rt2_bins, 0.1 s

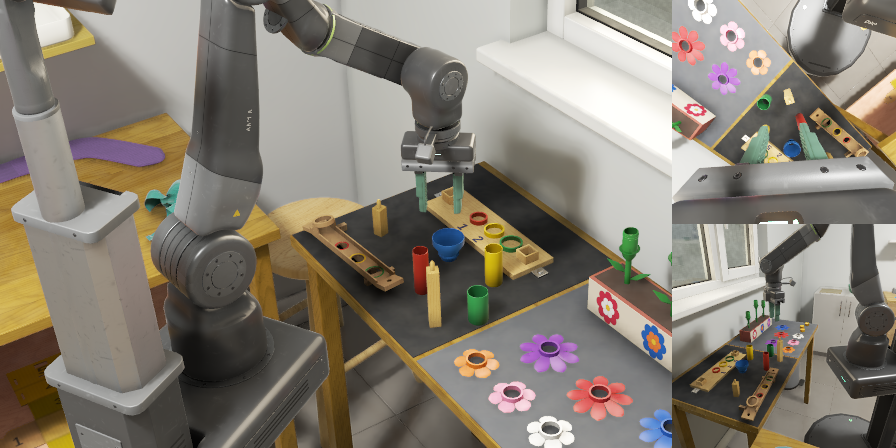R 398 -216 975, 0 0 -100, -32 95 0, 44. Base. Camera -939 -897 1966, 69 46 -56, 50 -86 -9

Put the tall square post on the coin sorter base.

0 123 130 115 128 129 141 154 128 128 128
